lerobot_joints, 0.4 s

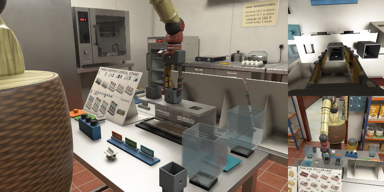R joints 14 44 22 71 0 44 1, 705 -165 209, -1 1 -100, 26 97 0, 55. Torso joints 395. Base. Camera -208 -598 435, 81 53 -24, 54 -84 -2
{"j1.pos": 13.9, "j2.pos": 43.8, "j3.pos": 21.8, "j4.pos": 70.8, "j5.pos": 0.4, "j6.pos": 43.8, "j7.pos": 0.6, "grip.pos": 42, "t1.pos": 394.8, "forward.pos": 0.0, "left.pos": 0.0, "turn_left.pos": 0.0}

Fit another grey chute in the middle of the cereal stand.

{"j1.pos": 13.9, "j2.pos": 44.3, "j3.pos": 22.1, "j4.pos": 70.7, "j5.pos": 0.5, "j6.pos": 43.1, "j7.pos": 0.5, "grip.pos": 34, "t1.pos": 394.8, "forward.pos": 0.0, "left.pos": -0.1, "turn_left.pos": 0.0}
